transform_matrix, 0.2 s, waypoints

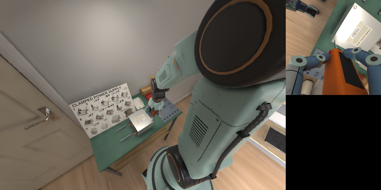R 279 -96 221, 3 0 -100, 100 1 3, 33, tips 0 -15 144, 26 14 145, -25 14 145. Base. Camera 33 165 769, 56 -39 -73, -57 -82 0
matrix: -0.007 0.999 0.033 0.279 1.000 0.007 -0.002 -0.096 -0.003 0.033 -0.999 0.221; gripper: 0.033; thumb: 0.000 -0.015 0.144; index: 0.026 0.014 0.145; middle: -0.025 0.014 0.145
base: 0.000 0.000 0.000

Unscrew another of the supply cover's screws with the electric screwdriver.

matrix: -0.007 1.000 0.029 0.279 1.000 0.007 -0.001 -0.096 -0.001 0.029 -1.000 0.214; gripper: 0.018; thumb: 0.000 0.009 0.128; index: -0.010 -0.006 0.122; middle: 0.011 -0.006 0.121
